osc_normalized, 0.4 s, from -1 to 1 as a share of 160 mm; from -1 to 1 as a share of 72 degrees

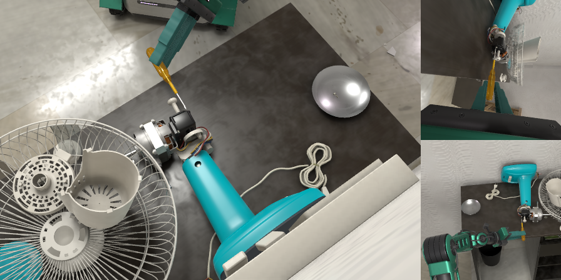R 942 182 52, 81 -38 -44, 31 -35 88, 20. Camera 1404 372 901, -34 -6 -94, -17 98 0

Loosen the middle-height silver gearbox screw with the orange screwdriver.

[0.007, -0.009, 0.016, 0.389, 0.321, -0.012, 1.00]
